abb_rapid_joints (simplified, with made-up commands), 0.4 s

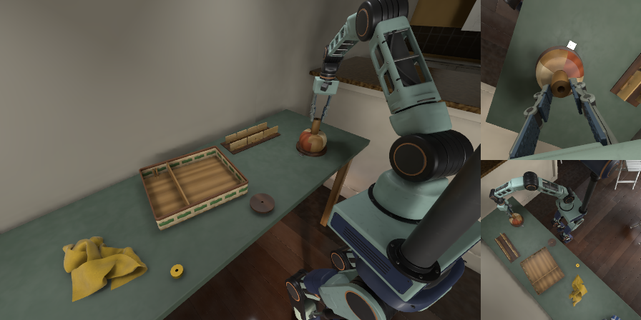R joints 12 43 -19 78 16 62 0, 564 -228 183, 0 3 -100, 57 82 2, 36. Torso joints 369. Base. Camera -129 544 643, 72 -36 -60, -45 -89 -1
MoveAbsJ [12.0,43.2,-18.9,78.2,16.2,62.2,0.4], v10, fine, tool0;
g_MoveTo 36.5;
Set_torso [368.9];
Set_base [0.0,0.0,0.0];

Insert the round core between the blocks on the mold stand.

MoveAbsJ [14.4,43.4,-15.2,77.9,13.5,61.8,-13.7], v40, fine, tool0;
g_MoveTo 32.5;
Set_base [-0.1,0.2,0.0];
